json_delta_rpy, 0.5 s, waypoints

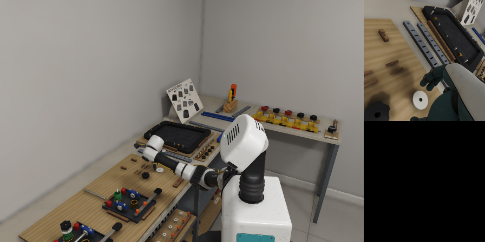R 453 -689 873, 0 1 -100, 11 -99 -1, 56, tips 15 11 124, 24 82 125, 6 82 125, -10 40 66, -21 39 60. Base. Camera 126 631 1773, 12 -90 -42, -99 -14 2

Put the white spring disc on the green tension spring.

{"arm": {"position": {"x": -13.6, "y": -27.5, "z": -32.2}, "rotation": {"roll": -0.7, "pitch": 0.2, "yaw": -6.1}, "thumb": {"thumb_x": 0.1, "thumb_y": -0.8, "thumb_z": 0.0}, "index": {"index_x": -0.1, "index_y": 0.4, "index_z": 0.0}, "middle": {"middle_x": -0.1, "middle_y": 0.6, "middle_z": 0.0}, "ring": {"ring_x": 0.0, "ring_y": 0.0, "ring_z": -0.4}, "little": {"little_x": 0.2, "little_y": -0.1, "little_z": 0.0}}}
